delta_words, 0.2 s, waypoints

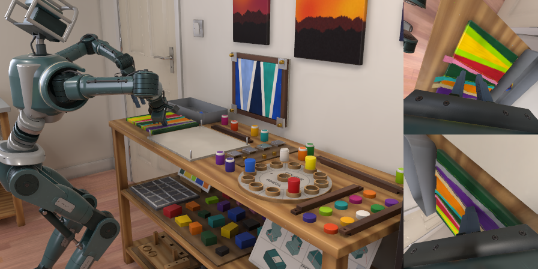R -178 511 1860, 13 77 63, -15 64 -75, 0. L -294 442 1959, 26 95 16, 62 -29 73, 24. Base. Camera 541, -1 29 96, 100 3 0

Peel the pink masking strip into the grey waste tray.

R down 6 away 1 tipaway 0 open 1 L left 34 down 16 near 28 tipaway 4 cw 11 tipleft 2 B500500500
